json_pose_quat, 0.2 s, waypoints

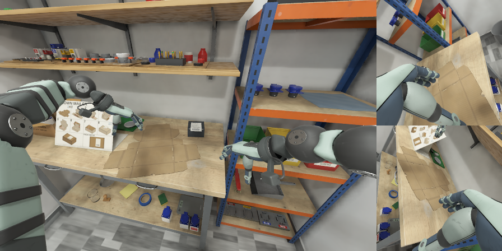R 448 -46 1159, 4 13 -99, 68 73 12, 81, tips 13 -10 103, 18 89 104, 3 90 105, -11 90 102. L 513 360 1189, -2 3 -100, -64 77 3, 81, tips 13 10 103, 18 -89 104, 3 -89 105, -11 -90 102. Base. Head 14 31. Camera 141 22 1478, 83 21 -52, 24 -97 0
{"right": {"position": [0.448, -0.046, 1.159], "rotation": [0.006, -0.365, -0.929, -0.067], "gripper": 0.081, "thumb": [0.013, -0.010, 0.103], "index": [0.018, 0.089, 0.104], "middle": [0.003, 0.090, 0.105], "ring": [-0.011, 0.090, 0.102]}, "left": {"position": [0.513, 0.360, 1.189], "rotation": [0.003, 0.338, -0.941, -0.016], "gripper": 0.081, "thumb": [0.013, 0.010, 0.103], "index": [0.018, -0.089, 0.104], "middle": [0.003, -0.089, 0.105], "ring": [-0.011, -0.090, 0.102]}, "base": [0.000, 0.000, 0.000], "head": [0.243, 0.540]}

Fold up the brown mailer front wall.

{"right": {"position": [0.430, -0.030, 1.104], "rotation": [0.013, -0.282, -0.956, -0.082]}, "left": {"position": [0.523, 0.370, 1.142], "rotation": [0.002, 0.251, -0.968, -0.020]}}
